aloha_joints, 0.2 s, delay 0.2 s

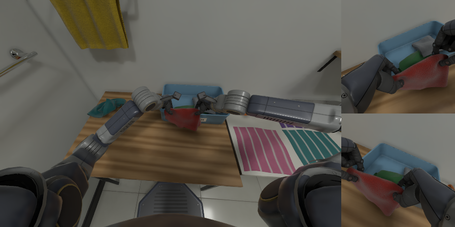R joints 57 97 -102 117 58 -47 86, 475 -133 156, 0 34 -94, 100 -6 -2, 0, tips 15 37 123, 16 59 125, 7 45 63, -10 43 56, -22 42 51. L joints 23 48 -62 107 30 -87 59, 484 -5 151, -4 -34 -94, -100 7 2, 1, tips 16 -35 124, 16 -57 125, 6 -45 62, -10 -43 56, -22 -42 51. Torso joints 501. Base. Head 0 52. Camera 108 -1 616, 61 0 -79, 0 -100 0
[0.405, 0.837, -1.083, 1.872, 0.522, -1.512, 1.027, 0.01, 0.016, -0.035, 0.124, 0.016, -0.057, 0.125, 0.006, -0.045, 0.062, -0.010, -0.043, 0.056, -0.022, -0.042, 0.051, 0.998, 1.687, -1.786, 2.040, 1.004, -0.817, 1.496, 0.00, 0.015, 0.037, 0.123, 0.016, 0.059, 0.125, 0.007, 0.045, 0.063, -0.010, 0.043, 0.056, -0.022, 0.042, 0.051, 0.501, 0.000, 0.000, 0.000, 0.000, 0.908]

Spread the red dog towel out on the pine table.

[0.348, 0.897, -1.046, 1.660, 0.525, -1.359, 0.968, 0.00, 0.016, -0.046, 0.121, 0.018, -0.045, 0.121, 0.006, -0.045, 0.063, -0.010, -0.044, 0.055, -0.021, -0.041, 0.052, 0.902, 1.662, -1.811, 1.828, 1.030, -0.737, 1.407, 0.00, 0.016, 0.045, 0.120, 0.018, 0.049, 0.121, 0.007, 0.045, 0.063, -0.010, 0.043, 0.056, -0.021, 0.041, 0.051, 0.500, 0.000, 0.000, 0.000, 0.001, 0.908]
